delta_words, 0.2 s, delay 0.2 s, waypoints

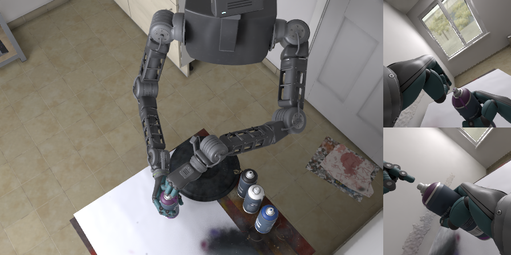R -71 1442 473, 73 -1 -68, -68 0 -73, 29, tips 16 21 122, 21 69 123, 5 61 124, -12 68 121. L -89 1324 490, -38 87 -32, 66 50 56, 0, tips 21 -44 80, 18 -48 124, 6 -44 74, -10 -40 66. Camera 1599, -1 87 49, 100 1 0

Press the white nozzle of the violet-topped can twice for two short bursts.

R up 1 tipaway 0 close 15t502534490i499480495m500488494r501494499 L right 2 down 19 away 3 tipaway 0t500500500i500500500m500500500r500500501
